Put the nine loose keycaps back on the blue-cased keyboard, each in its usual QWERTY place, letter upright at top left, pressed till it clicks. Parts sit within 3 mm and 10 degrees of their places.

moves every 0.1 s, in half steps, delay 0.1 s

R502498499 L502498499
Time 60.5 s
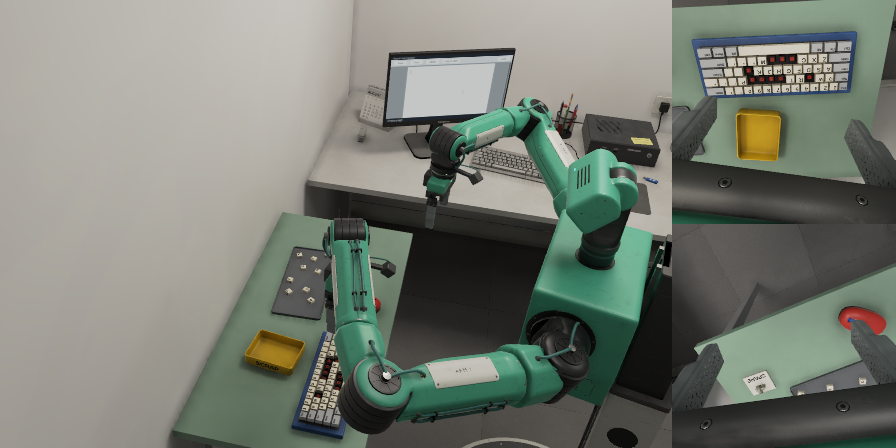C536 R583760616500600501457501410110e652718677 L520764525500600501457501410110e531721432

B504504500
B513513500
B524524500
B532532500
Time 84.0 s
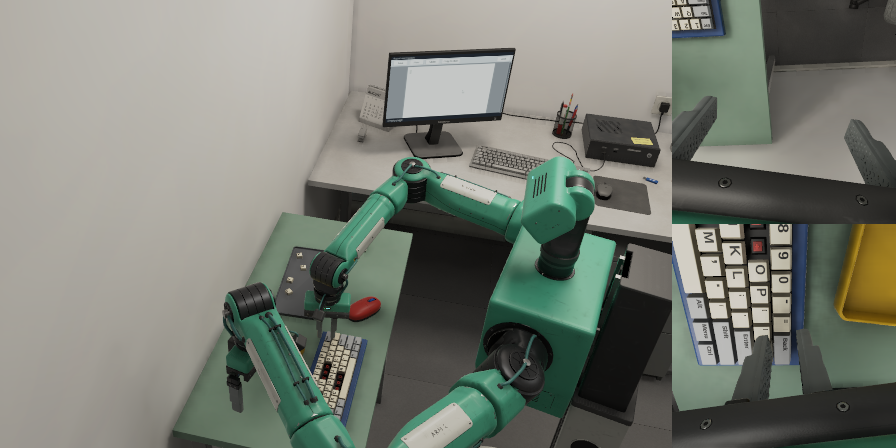C536 R510814558500600500400500501022e566741629 L475764471500600501457501410110e524731394

R441500626500454500500e525504534
R439504627501454502500
R440508624501454502500
R442514624500456500500
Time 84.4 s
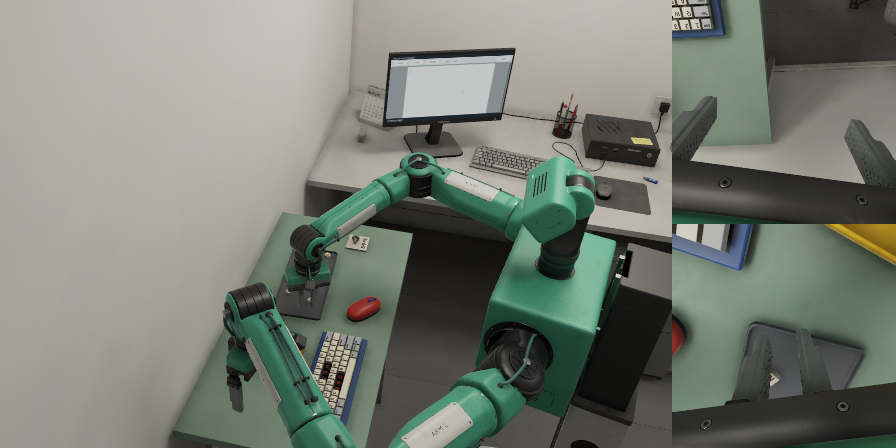C536 R497814585500600500405500468022e572742637 L475764471500600501457501410110e525731394

R448518609500460500500
R458518592501466502500
R472516562501476502500
R482510537501486502500
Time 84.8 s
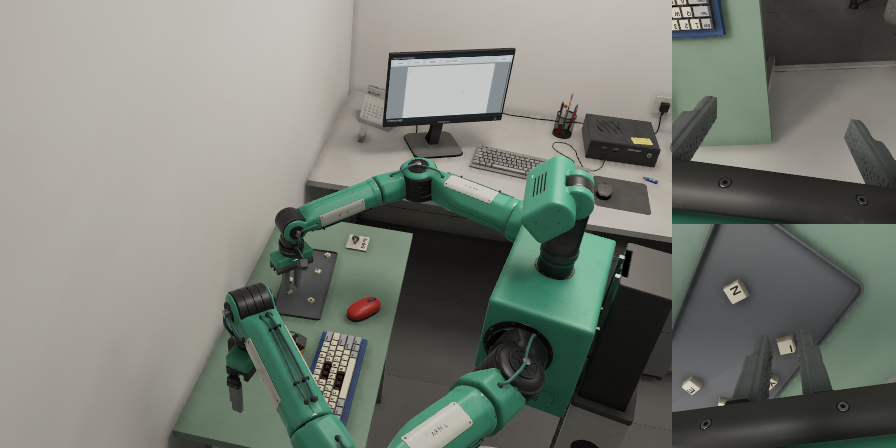C536 R486818607501600500417500444022e573747638 L475764471500600501457501410110e525731394

R494504514
R500500504501498502500
hold
hold
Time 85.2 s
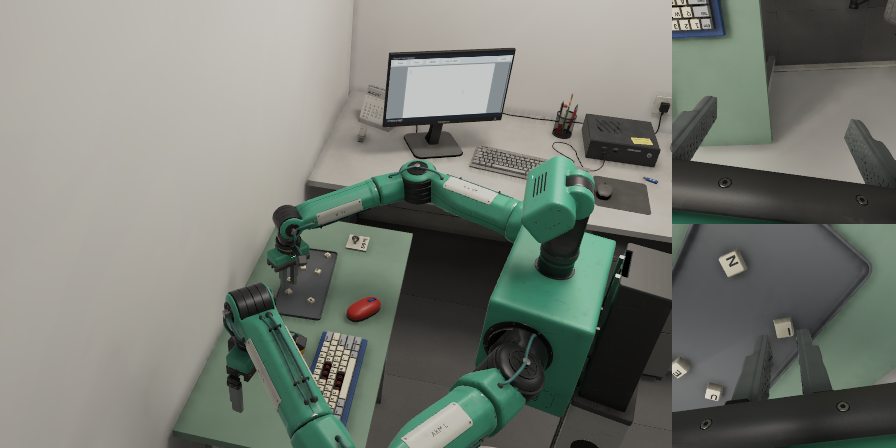C536 R484819610500600500420500441022e573748638 L475764471500600501457501410110e525731394

R502514499
R502528499
R504532500
R504522500
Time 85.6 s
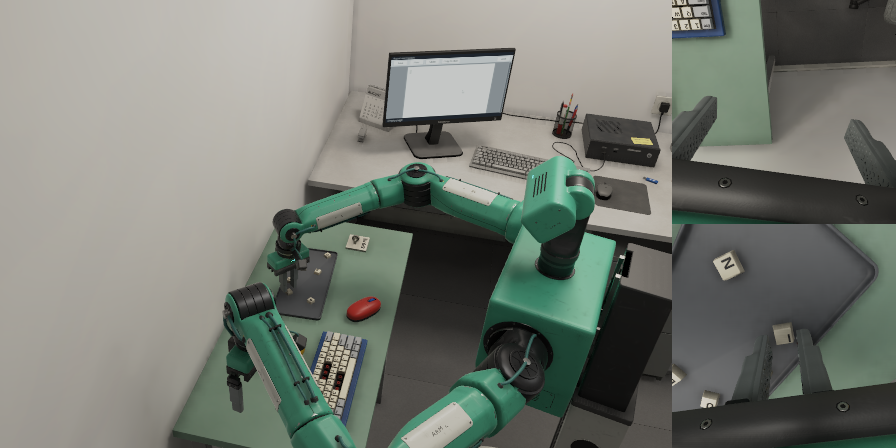C536 R484823609500600500420500441022e572750637 L475764471500600501457501410110e525731394

R504514500
R503506501500498500478
R503502501
R503500501500500500500
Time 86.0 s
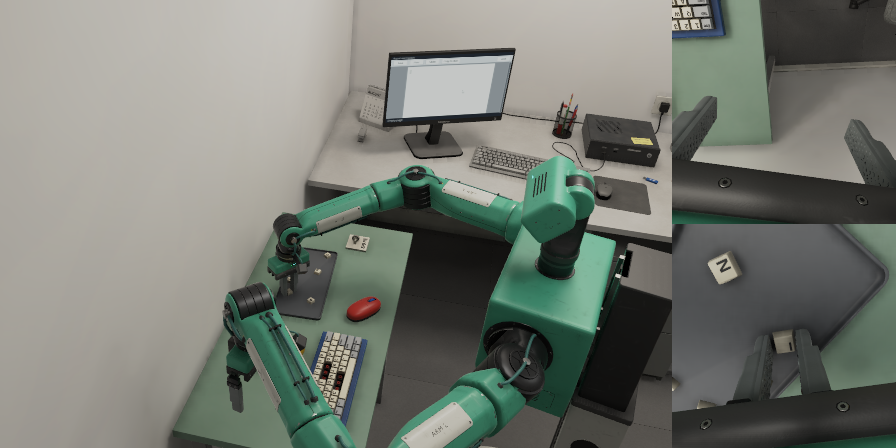C536 R484826610500600500420500440016e572752637 L475764471500600501457501410110e525731394

hold
R503500501
R503490501
R502478499
R505462493500498500500
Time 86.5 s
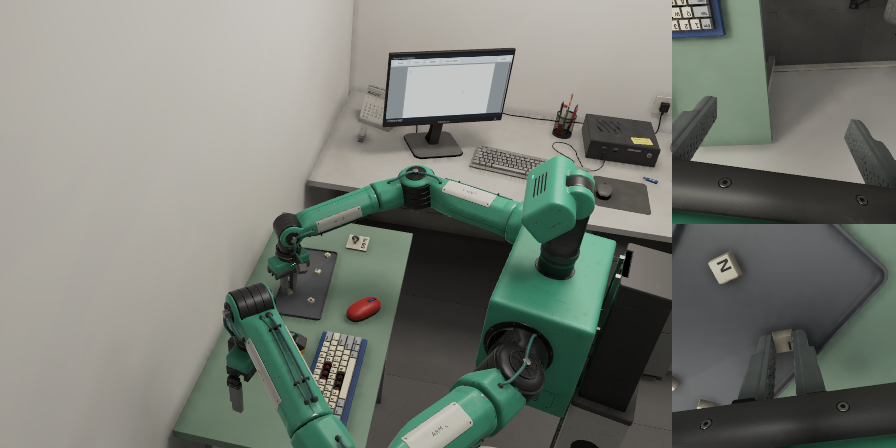C536 R484825610500600500420500440015e572751637 L475764471500600501457501410110e525731394

R510452484500496500500
R518450463500490500500
R526460439500482500500
R535474412500474500500
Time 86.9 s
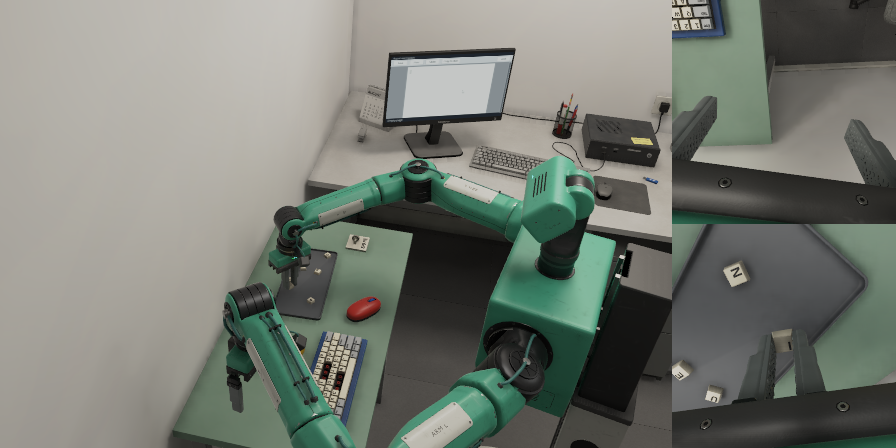C536 R486817606500600500422500437015e573747638 L475764471500600501457501410110e525731394

R543488391498470501500
R548496379498468501500e482490477 Le495502504
R550496378500466500500
R550496378499466498500
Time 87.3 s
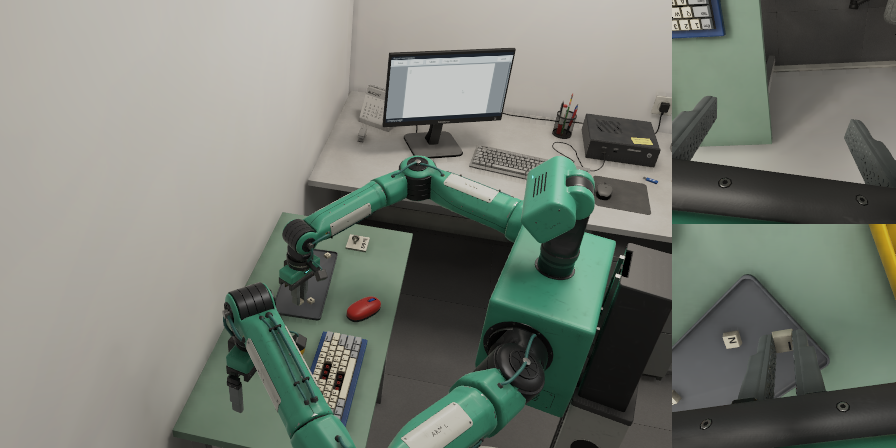C536 R494814584500600500437500422015e571743636 L475764471500600501457501410110e525731394

R552500377499466498500
R552502377498466501500
R549502381498466501500
R544504394499470498500
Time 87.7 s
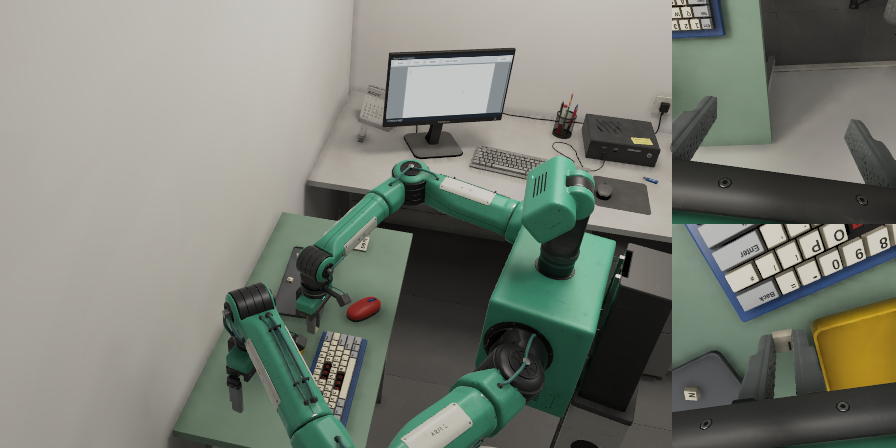C536 R505814558500600501458500409015e565743628 L475764471500600501457501410110e524731394

R537504411499474498500
R526502439498482501500
R516500464498490501500
R508500485
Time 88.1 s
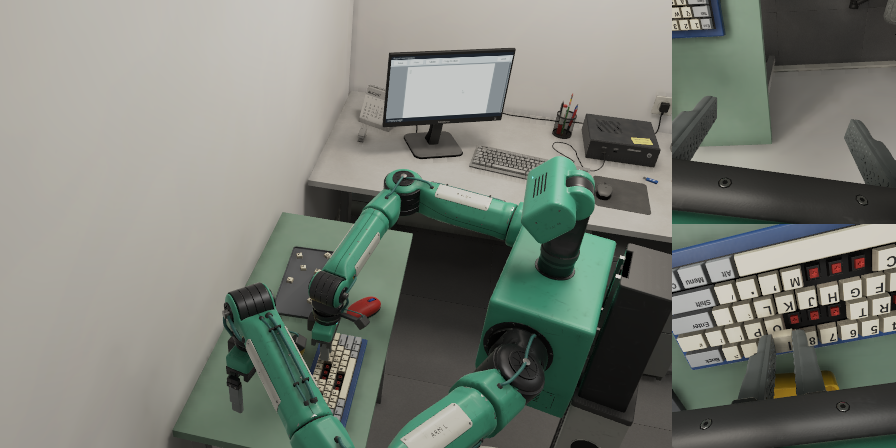C536 R512815539500600500476500403015e560744618 L475764471500600501457501410110e524731394

R505500496500498500500
hold
hold
R501504502
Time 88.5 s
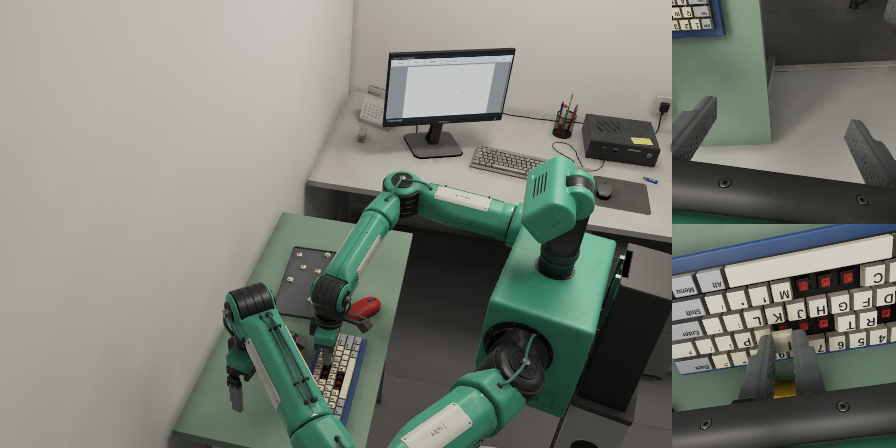C536 R513816537500600500478500402015e559744616 L475764471500600501457501410110e524731394

R501510502
R501514502
R503514501
R503510501
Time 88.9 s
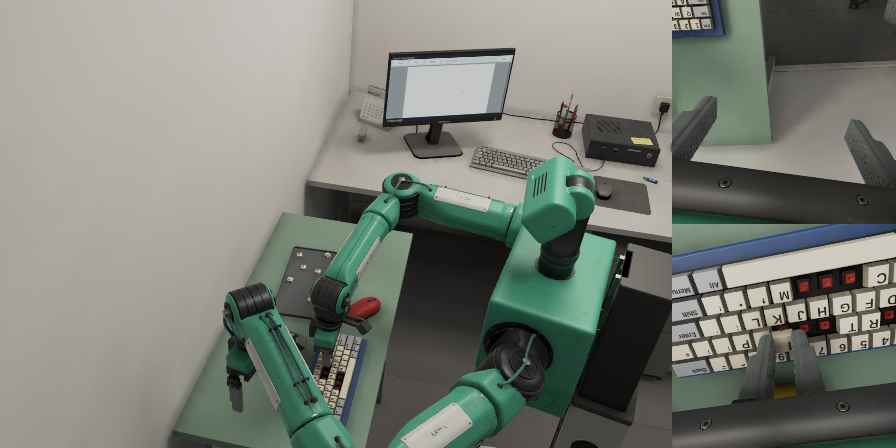C536 R513818537500600500478500402015e559745616 L475764471500600501457501410110e524731394

R503506501500500500510
R503502501500500500506
hold
hold
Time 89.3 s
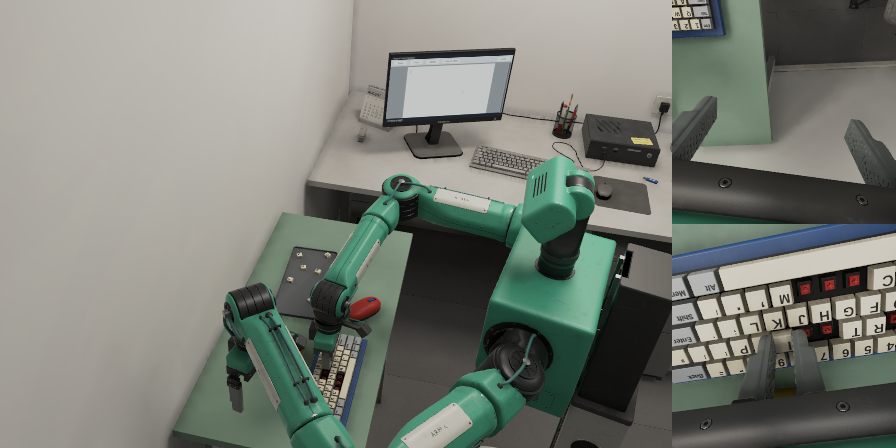C536 R513819537500600500478500402015e559746616 L475764471500600501457501410110e524731394

hold
hold
hold
R503494501
R504492500500500500479
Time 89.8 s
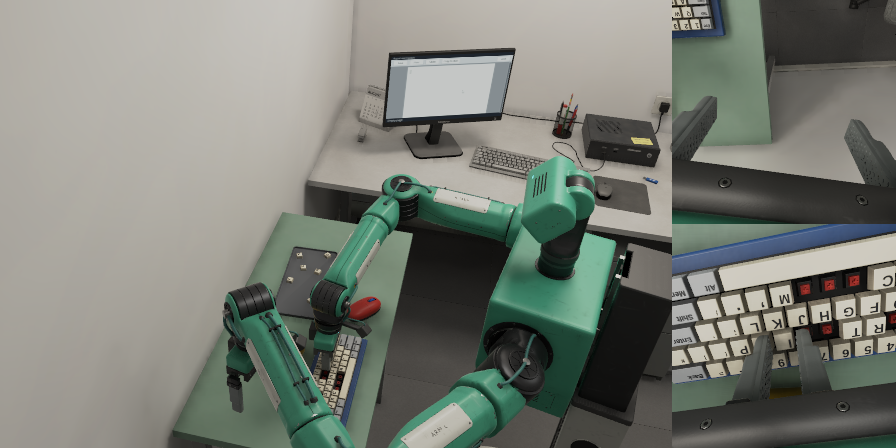C536 R513819537500600500478500402021e559746616 L475764471500600501457501410110e524731394

hold
hold
R503498501
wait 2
R503504501
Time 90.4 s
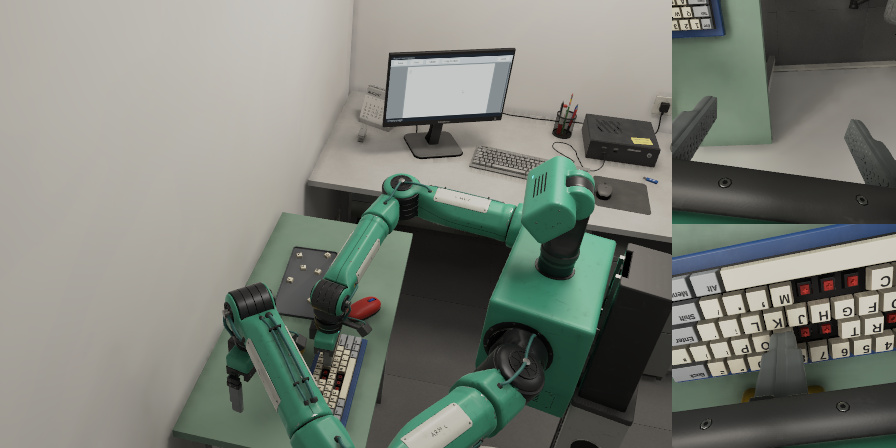C536 R513819537501600500478500402000e559746616 L475764471500600501457501410110e524731394

R503510501
R503514501
R503516501
R503520501
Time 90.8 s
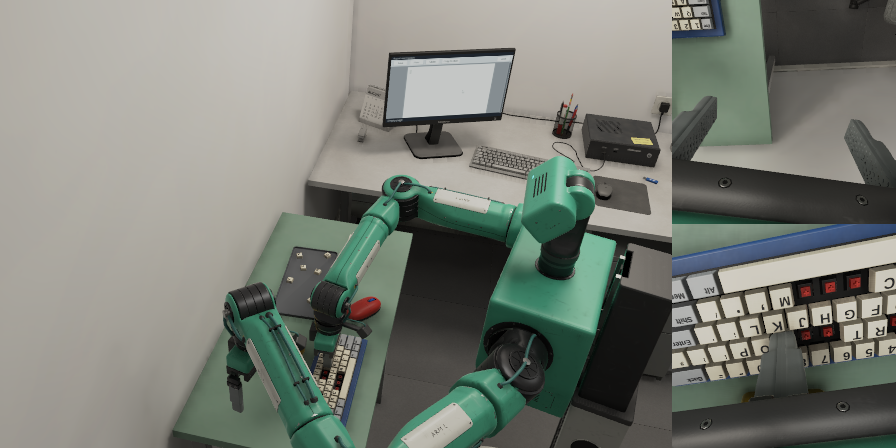C536 R513820537500600500478500402000e559747616 L475764471500600501457501410110e524731394

R503526501
R503528501500500500500
hold
hold
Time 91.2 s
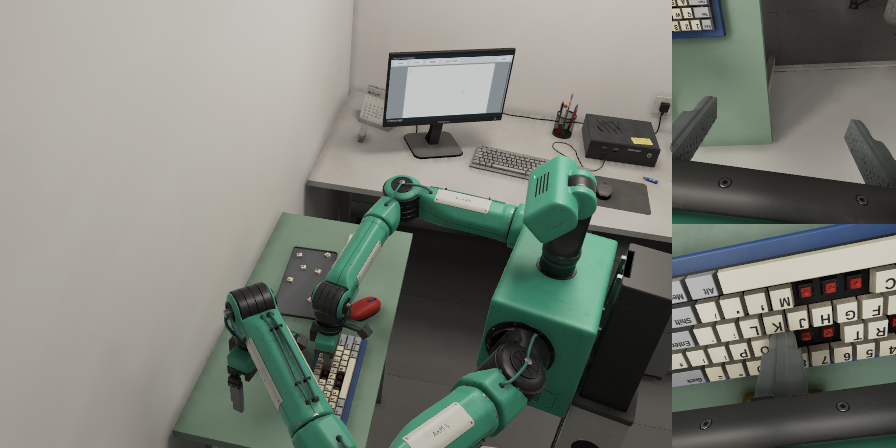C536 R513820537500600500478500402000e559747616 L476764471500600501457501410110e524731394

R503508501
R503492501
R503476501
R503464505498502501522
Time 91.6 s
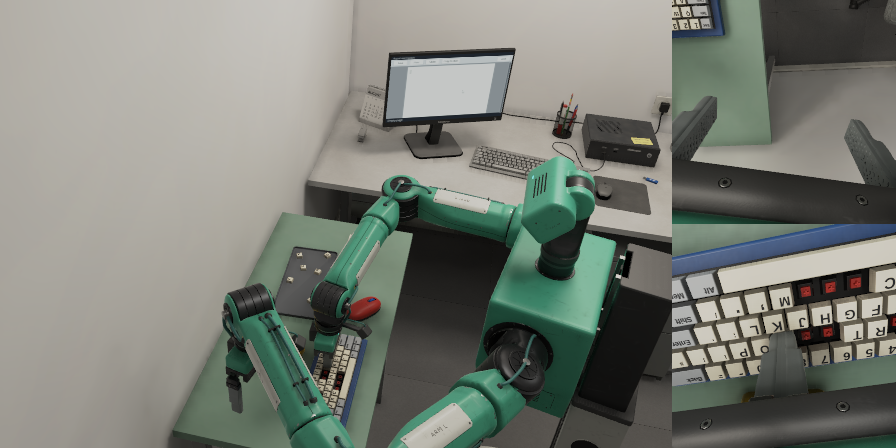C536 R513820537500600500478500402000e559747616 L475764471501600501457501410110e524731394

R500468522500508500500
R495478545500514500500
R486488573500524500500
R483494599500534500500
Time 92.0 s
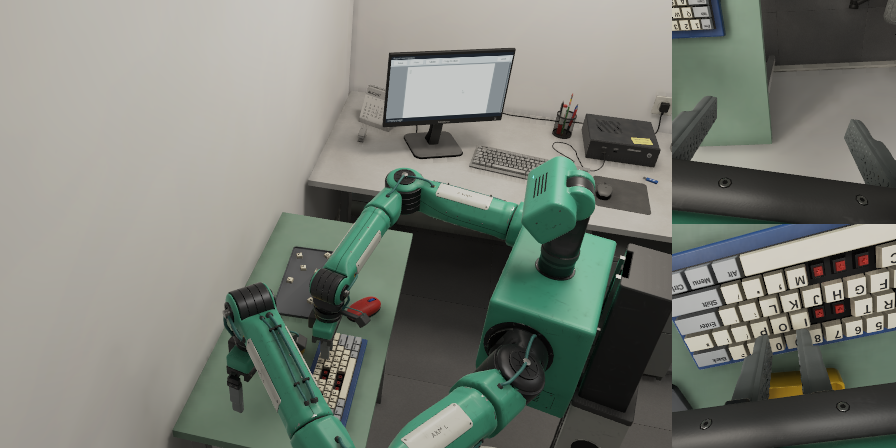C536 R512814543500600500471500404022e561743620 L475764471500600501457501410110e524731394

R480498620500542500500
R480498629500546500500e542496564
R478500633500548500500e546496562
R478498633501546502500e545496556
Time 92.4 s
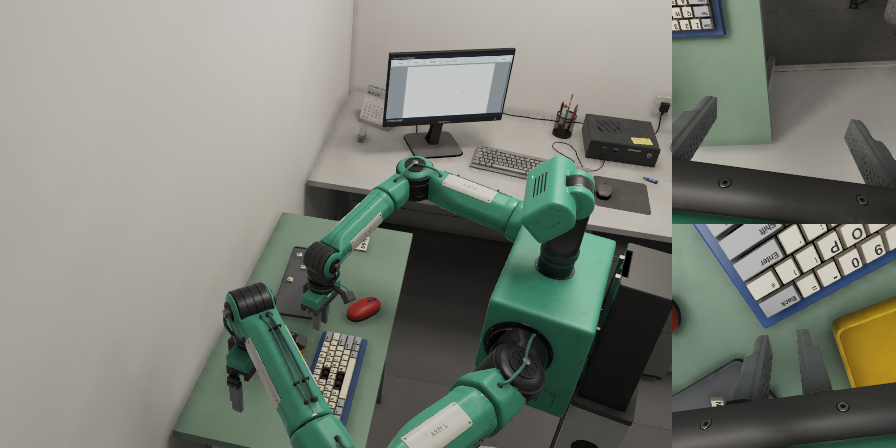C536 R507814568500600500443500418022e569743634 L475764471500600501457501410110e524731394

R478500635502546499500
R478500633502546499500
R478500633500548500500
R479502632501548502500
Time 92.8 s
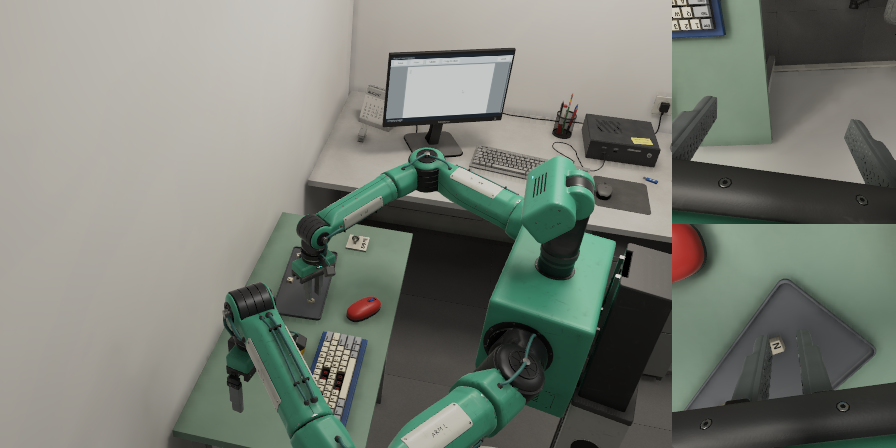C536 R501814596500600500419500442022e578742645 L475764471500600501457501410110e525731394

R479508632503546501500
R478514628502544499500
R480518614500540500500
R484518596501534502500
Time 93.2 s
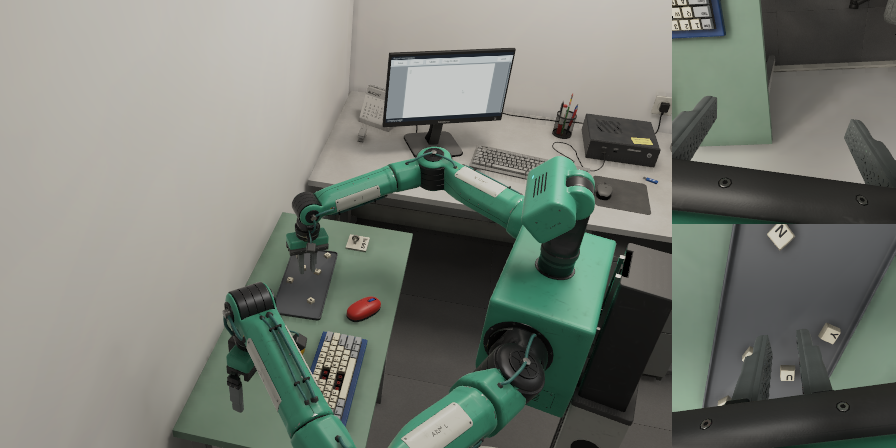C536 R496816624501600500404501472022e584744650 L475764471500600501457501410110e525731394

R492514566501524502500
R497508539501514502500
R498504519
R501500506502502499500
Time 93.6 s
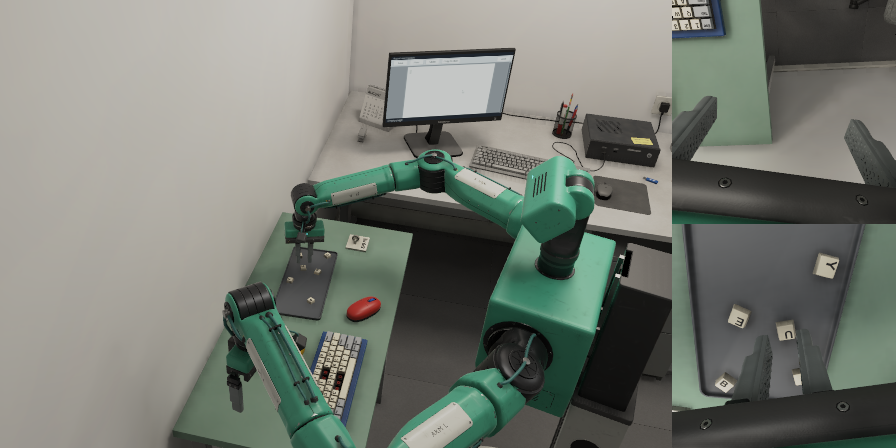C536 R494819636500600499401500488022e585747651 L475764471500600501457501410110e525731394

hold
hold
R502514499
R502528499
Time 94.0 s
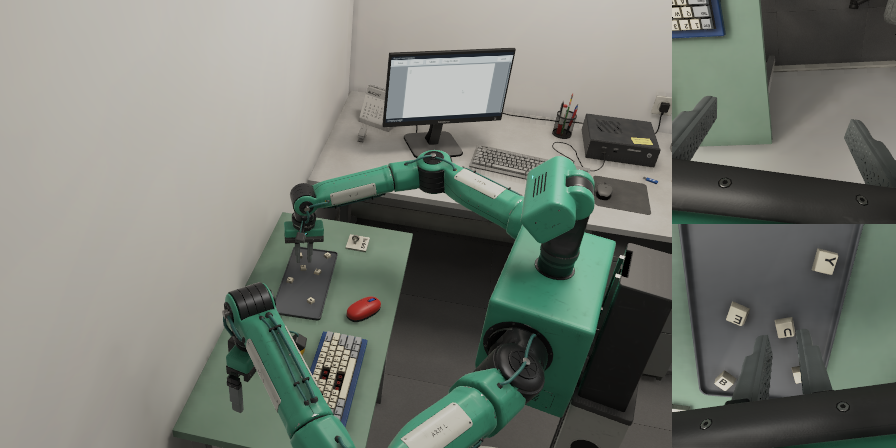C536 R494819637500600500401500488022e585747651 L475764471500600501457501410110e525731394

R502532499
R502522499
R502512499
R503506501501502502478
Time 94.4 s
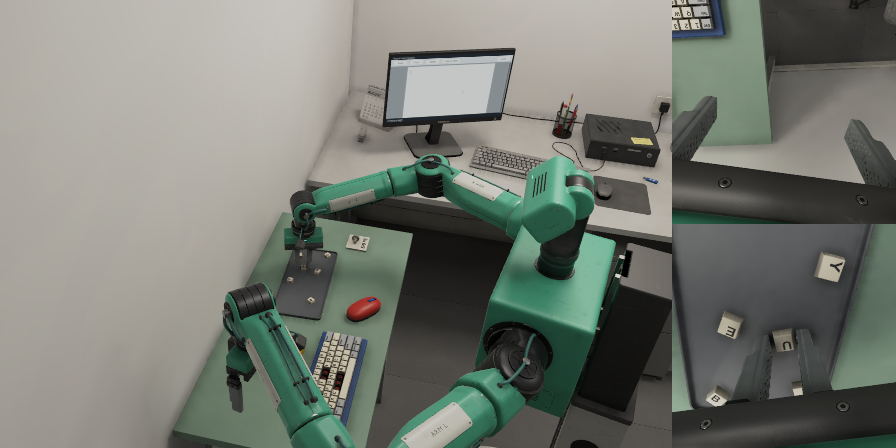C536 R493825636501600500401501488022e584750650 L475764471500600501457501410110e525731394

hold
hold
hold
R503498501
R503490501
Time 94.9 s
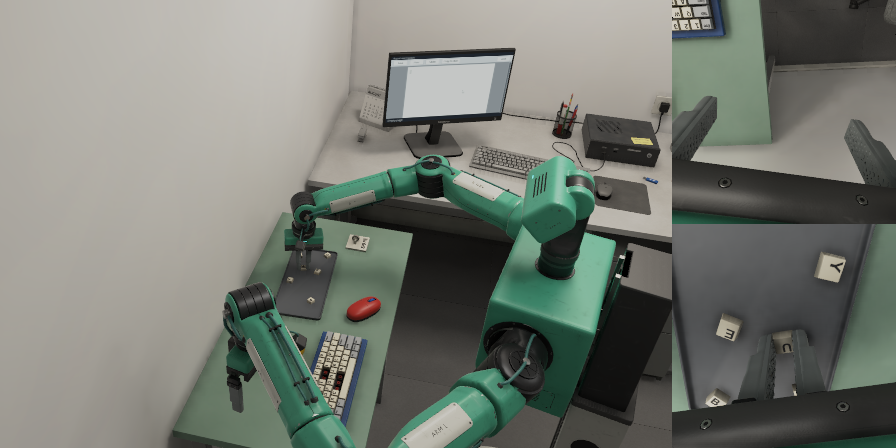C536 R493826637500600501401500489016e584751650 L475764471500600501457501410110e525731394

R504478498
R504462494498498501500e497476499
R506452484498494501500e496474500
R510452460500486500500
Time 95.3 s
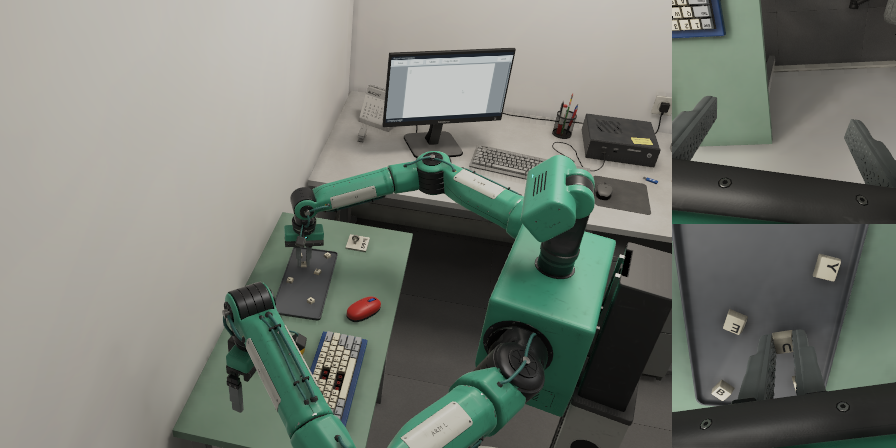C536 R493820636500600500401500488016e585748650 L475764471500600501457501410110e525731394

R514464433499478498500
R517472405500468500500
R520488386500460500500
R524496375500456500500
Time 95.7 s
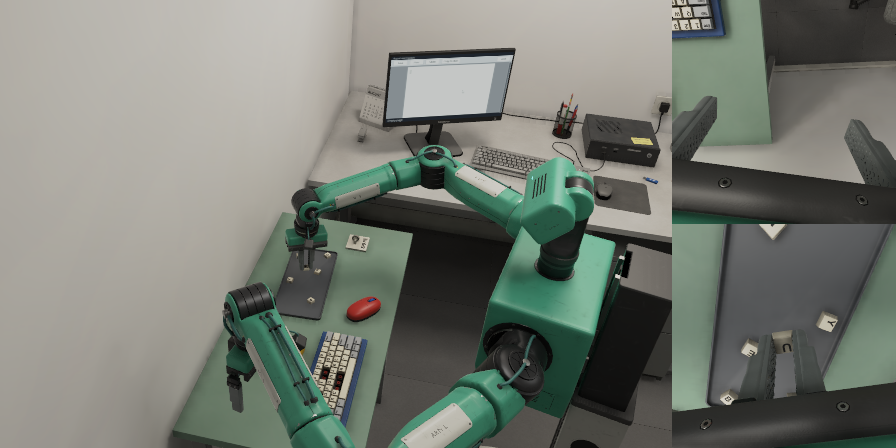C536 R496814620500600501405500469016e584743650 L475764471500600501457501410110e524732394

R524498371497456499500
R524498371497456499500
R526498370498456501500e460496459
R526498370500456500500
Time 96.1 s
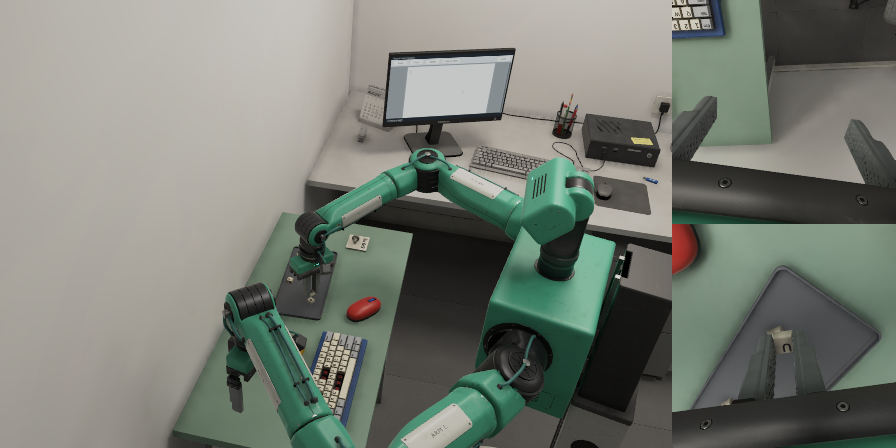C536 R501814592500600500420500440016e579743645 L475764471500600501457501410110e524732394

R524498371500456500500
R524500371498456501500
R524500371498456501500
R526500370500456500500
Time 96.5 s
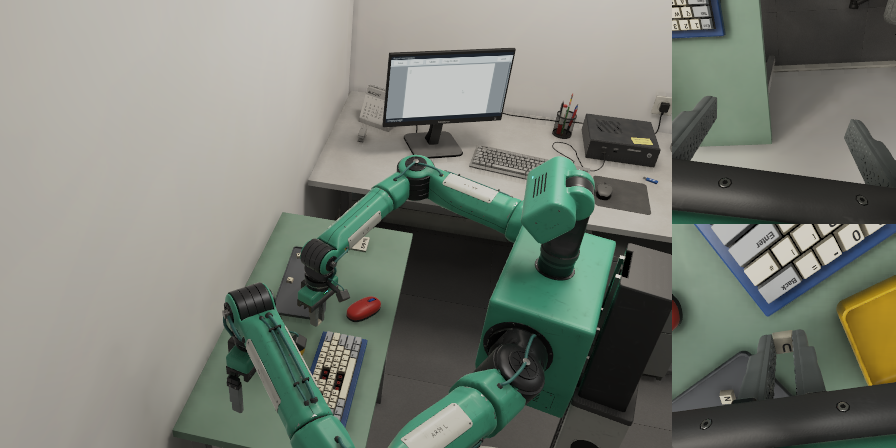C536 R506814564500600500443500418016e570742634 L475764471500600501457501410110e524731394

R524502375500456500500
R521504388498462501500
R517504407498468501500
R514502438498478501500
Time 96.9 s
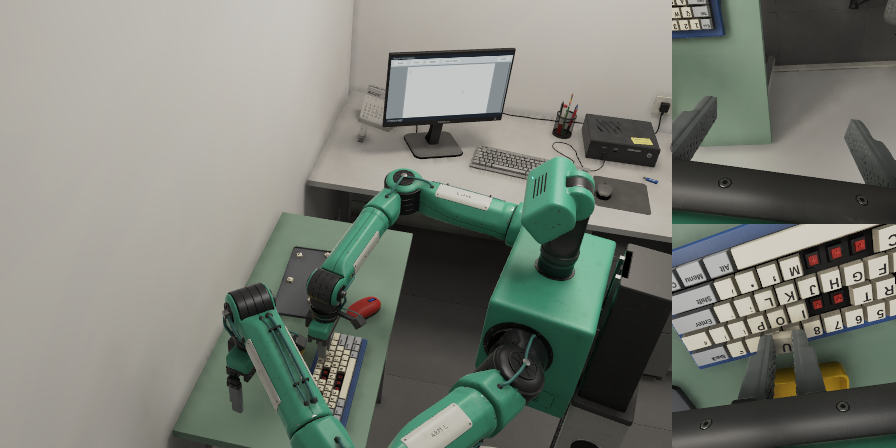C536 R511815539500600500470500405016e560744619 L475764471500600501457501410110e524731394

R510500462500486500500
R506500484
hold
hold
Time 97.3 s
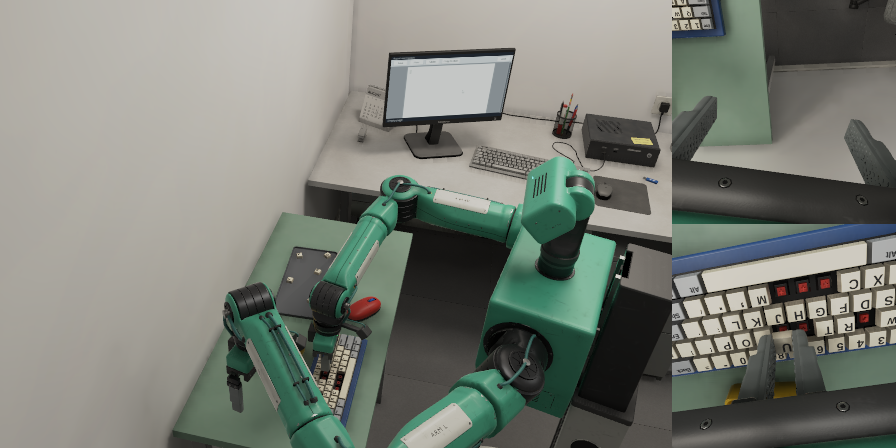C536 R512816532500600501479501402016e557744612 L475764471500600501457501410110e524731394

hold
R503504501
R501510502
R501514502498502501500
R503512501
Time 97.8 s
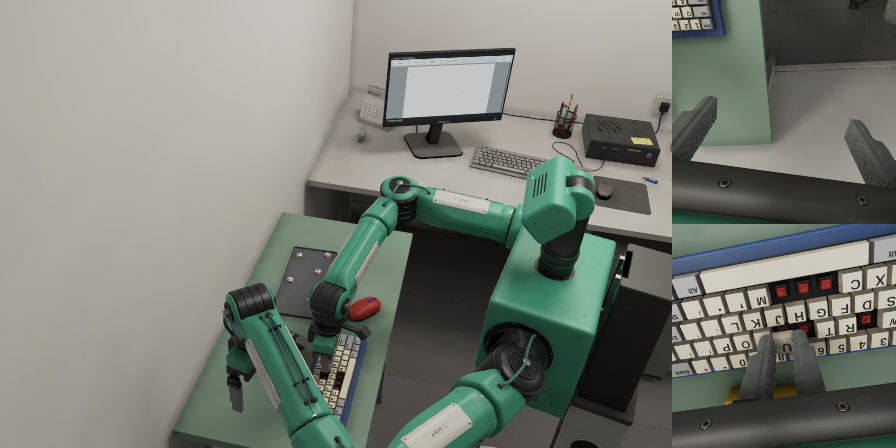C536 R512817532500600501479501402016e557745612 L475764471500600501457501410110e524731394

R504510503500500500500
R503506501500500500510
R503502501500500500506
hold
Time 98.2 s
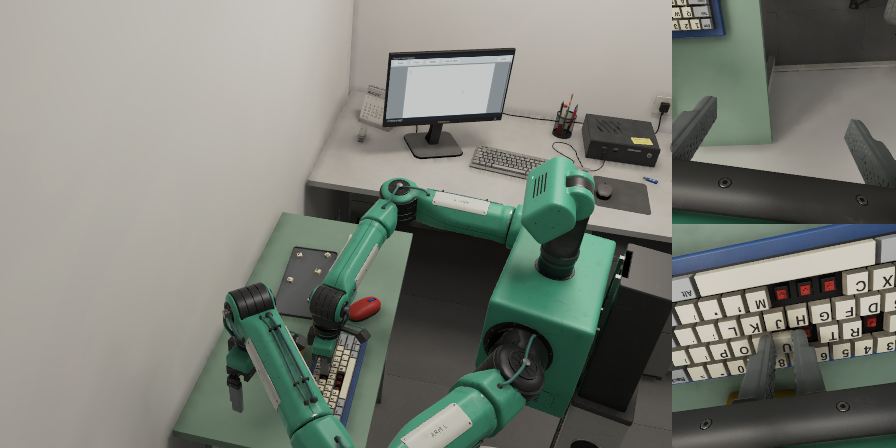C536 R512819532500600500478500402019e557747612 L475764471500600501457501410110e524731394

hold
hold
R503494501
R503492501500500500479
hold
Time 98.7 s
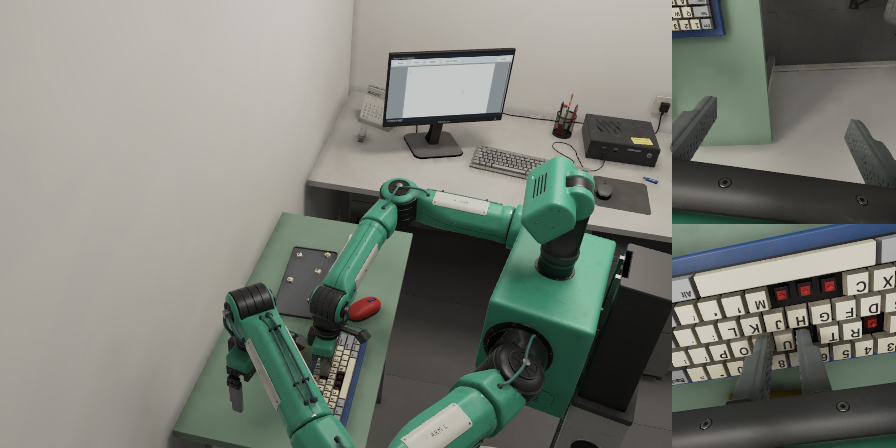C536 R512819532500600500478500402022e557747612 L475764471500600501457501410110e524731394

hold
hold
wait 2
R503502501
R500508500
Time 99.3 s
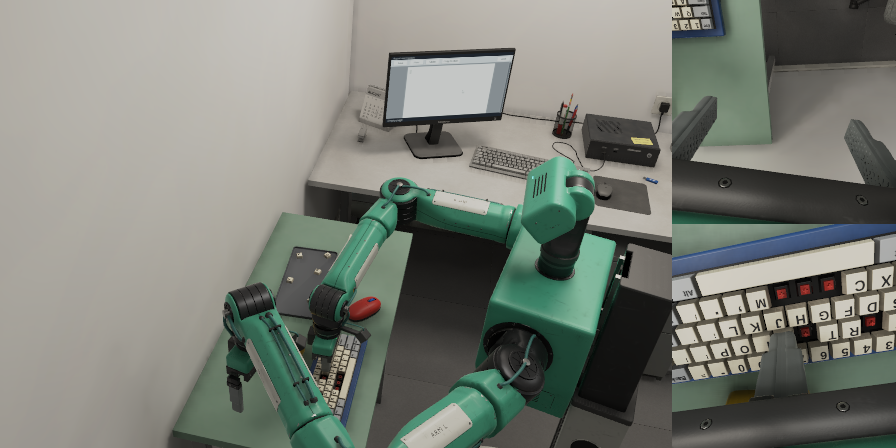C536 R512819532500600500478500402000e557746612 L475764471500600501457501410110e524731394

R500514500
R503516501
R503520501
R503526501
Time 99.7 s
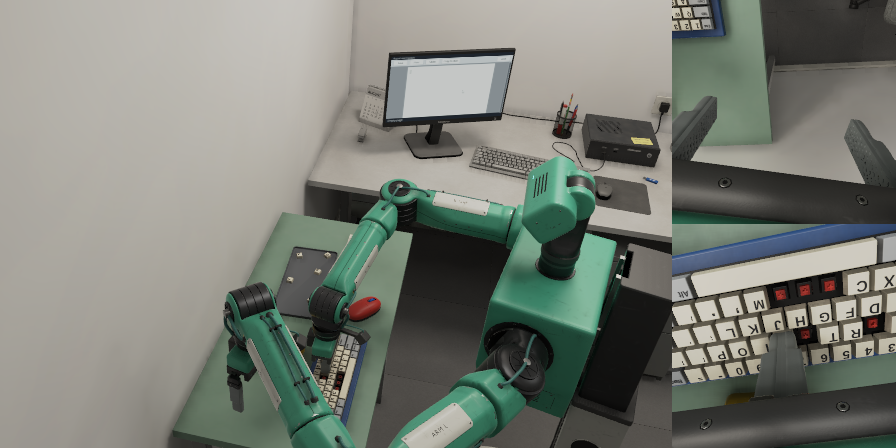C536 R512820532500600500478500402000e557747612 L476764471500600501457501410110e524731394

R503526501
hold
hold
R503508501
R503492501
